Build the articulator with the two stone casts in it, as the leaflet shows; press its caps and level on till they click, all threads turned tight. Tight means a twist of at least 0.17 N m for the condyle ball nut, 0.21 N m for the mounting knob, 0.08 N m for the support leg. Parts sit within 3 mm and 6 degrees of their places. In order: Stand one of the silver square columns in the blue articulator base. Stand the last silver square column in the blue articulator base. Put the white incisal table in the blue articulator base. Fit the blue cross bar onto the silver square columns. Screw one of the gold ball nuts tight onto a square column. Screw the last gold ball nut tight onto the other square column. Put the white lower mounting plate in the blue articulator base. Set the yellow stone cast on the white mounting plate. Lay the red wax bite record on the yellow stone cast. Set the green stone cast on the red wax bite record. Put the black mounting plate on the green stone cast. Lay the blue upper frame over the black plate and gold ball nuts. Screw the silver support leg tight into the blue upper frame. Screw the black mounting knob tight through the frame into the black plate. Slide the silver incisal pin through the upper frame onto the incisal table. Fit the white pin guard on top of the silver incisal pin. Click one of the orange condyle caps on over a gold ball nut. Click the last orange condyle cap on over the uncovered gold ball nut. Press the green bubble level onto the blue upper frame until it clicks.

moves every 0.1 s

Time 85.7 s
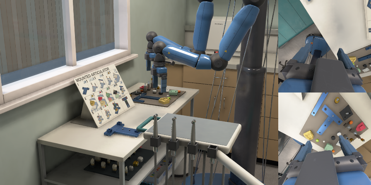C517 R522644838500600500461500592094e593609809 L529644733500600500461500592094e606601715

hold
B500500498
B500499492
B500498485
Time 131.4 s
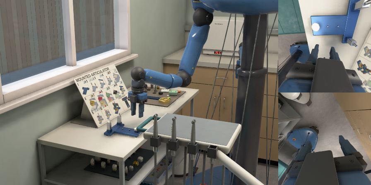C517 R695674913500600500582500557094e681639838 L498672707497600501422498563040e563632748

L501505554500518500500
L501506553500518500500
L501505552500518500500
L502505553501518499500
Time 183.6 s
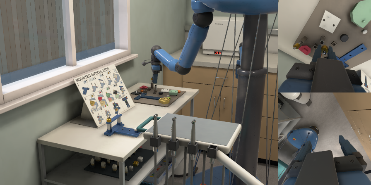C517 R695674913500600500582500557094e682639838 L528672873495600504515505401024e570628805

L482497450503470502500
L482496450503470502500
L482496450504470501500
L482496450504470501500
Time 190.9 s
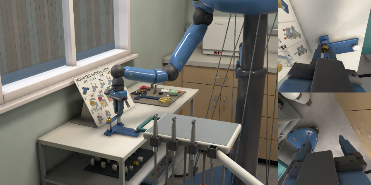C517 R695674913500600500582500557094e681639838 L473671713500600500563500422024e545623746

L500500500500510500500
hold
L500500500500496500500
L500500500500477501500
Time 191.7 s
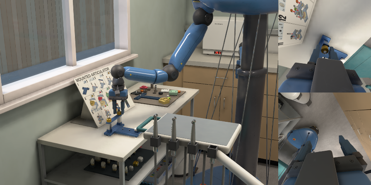C517 R695674913500600500582500557094e681639838 L473671713500600500600500493033e545623746

L500500500500447500500
L500500500500447500500
L500499500500447500500
L500499500500446500500
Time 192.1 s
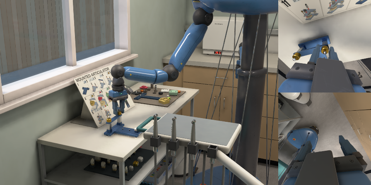C517 R695674913500600500582500557094e681639838 L473671713500600500573500568033e545623746

L500500500500447500500
L500500500500447500500
L500500500500447500500
L500499500500447500500
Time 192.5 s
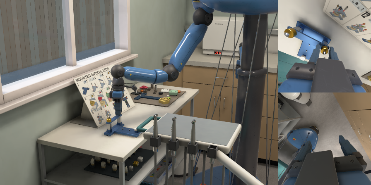C517 R695674913500600500582500557094e681639838 L473671713500600500499500600033e545623747

L500499500500447500500
L500500500500447500500
L500500500501447500500
L500499500501447500500
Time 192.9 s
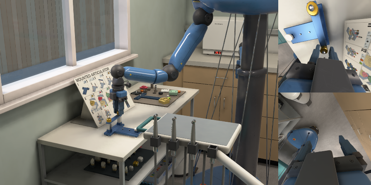C517 R695674913500600500582500557094e681639838 L473671713500600500426500568033e545623746

L501500500500447500500
L501500500500447500500
L500500500500447500500
L500499499500447500500
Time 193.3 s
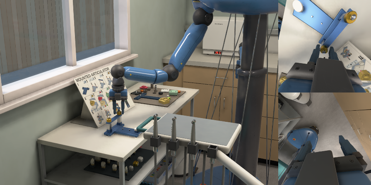C517 R695674913500600500582500557094e681639838 L473671713500600500400500492033e545623746

L500499500500447500500
L500500500500447500500
L500500500500447500500
L500500500500447500500
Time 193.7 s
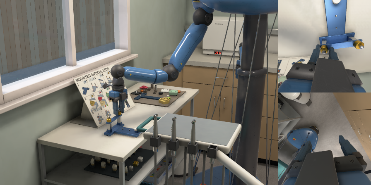C517 R695674913500600500582500557094e681639838 L473671713500600500438500421033e545623746

L500499500500447500500
L500500500500447500500
L500500500500450500500
L500500500500470500500
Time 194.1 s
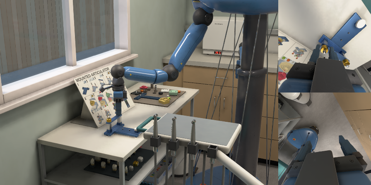C517 R695674913500600500582500557094e681639838 L473671713500600500503500400033e545623746

L500500500500490500500
hold
L500499500500500500467
hold
hold
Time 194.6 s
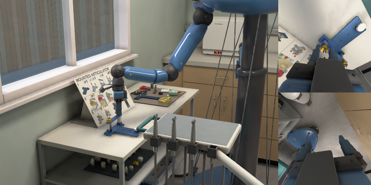C517 R695674913500600500582500557094e681639838 L473671713500600500512500401033e545623746

hold
hold
hold
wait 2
L500500500500523500500
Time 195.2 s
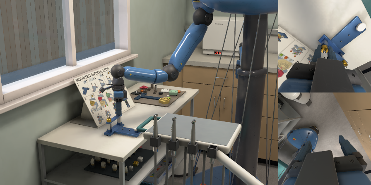C517 R695674913500600500582500557094e681639838 L473671713500600500507500400024e545623746

L500501500500546500500
L501501500500553500500
L501501500500553500500
L500501499500553500500
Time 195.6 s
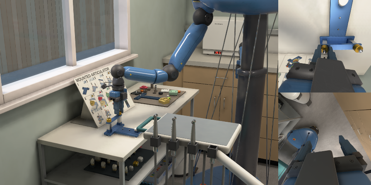C517 R695674913500600500582500557094e681638838 L473671713500600500440500420024e545623746

L500501499500553500500
L500501499500553500500
L500501499499553501500
L499501499499553501500
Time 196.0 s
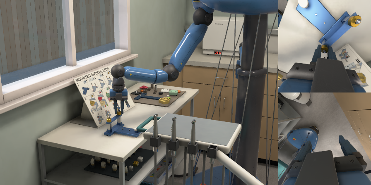C517 R695674913500600500582500557094e681639838 L474671714500600500401500489024e545623747

L499501499500553500500
L499501499500553500500
L499501499500553501500
L499501499500553500500
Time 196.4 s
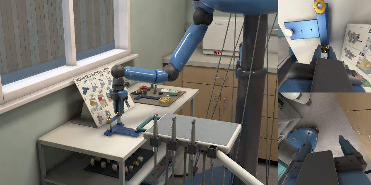C517 R695674913500600500582500557094e681639838 L474671713500600500431500573024e545623746

L499501500500553500500
L499501500500553500500
L499501500500553501500
L499501500500553501500
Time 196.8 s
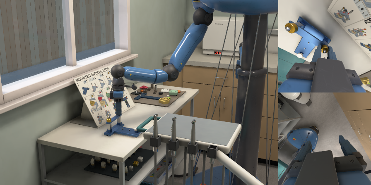C517 R695674913500600500582500557094e681639838 L473671713500600500507500600024e545623746

L500501500500553500500
L500501500500554500500
L499501500500554500500
L499501500500553500500
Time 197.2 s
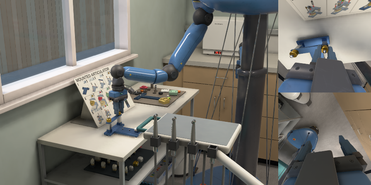C517 R695674913500600500582500557094e681639838 L473671713501600501578499563024e545623746

L500501500500553501500
L500501500500553501500
L500501500499553501500
L500501501499553501500
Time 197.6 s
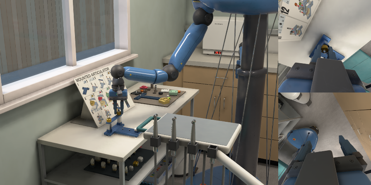C517 R695674913500600500582500557094e681639838 L473671713500600500599500486024e545623746

L500501501500553500500
L500501501500554500500
L500501501500550500510
L500501501500530500509
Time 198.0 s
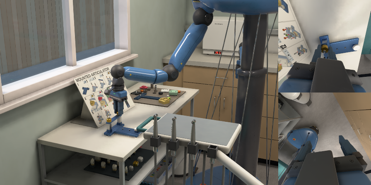C517 R695674913500600500582500557094e681639838 L473671713500600500563500422024e545623747

L501501501500510500500
hold
hold
hold
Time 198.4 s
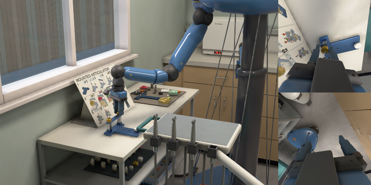C517 R695674913500600500582500557094e681639838 L473672713500600500560500420033e545623747

L500499499500496500500
L500499499500477500500
L500499500500457500500
L500499500500449500500
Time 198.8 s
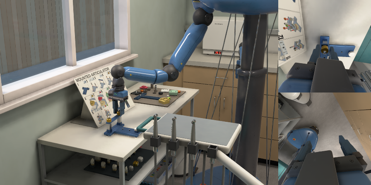C517 R695674913500600500582500557094e682639838 L473672713500600500589500454033e545623747

L500500500500447500500
L500500500500446500500
L500500500500447500500
L500499500500447500500
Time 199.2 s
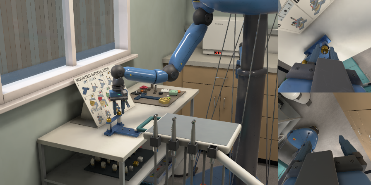C517 R695674913500600500582500557094e681639838 L473672713500600500594500533033e545623747

L500499500500447500500
L500500500500447500500
L500500500500447500500
L500500500500447500500
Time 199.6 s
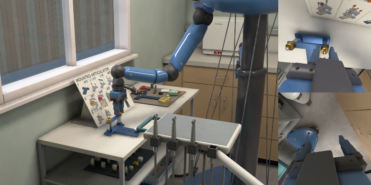C517 R695674913500600500582500557094e681639838 L473672713500600500549500587033e545623747

L500500500500447500500
L500500500500447500500
L500499500500447500500
L500499500500447500500
